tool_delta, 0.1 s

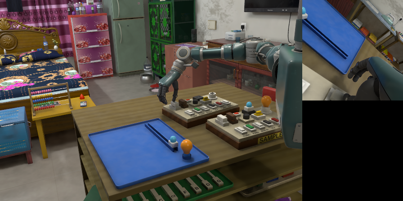R 60 437 1241, -1 100 0, -87 -1 -49, 34, tips 15 22 124, 24 71 125, 7 71 126, -10 40 63, -22 39 59. Base. Camera 528, -2 33 94, 100 6 0

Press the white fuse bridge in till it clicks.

R503496525500500500500t500501500i500500500m499500499r500500502l501500500 B500500500
